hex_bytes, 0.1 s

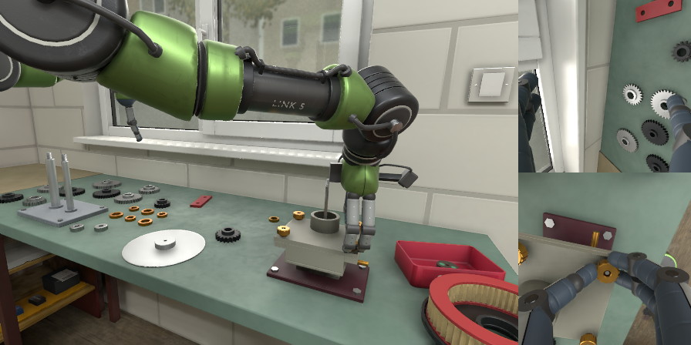R 163 210 445, 0 100 0, -14 0 -99, 12, tips 0 -15 144, 12 12 145, -12 16 146. L -346 27 915, 28 72 63, -32 69 -65, 126, tips 0 75 145, 12 -74 147, -12 -74 147. Base. Camera 315, 0 21 98, 100 -2 0

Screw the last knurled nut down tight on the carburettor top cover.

800800800800800800FED8008008008008008008008008008067FF7FE800800800000800800800800800800800800800800800800
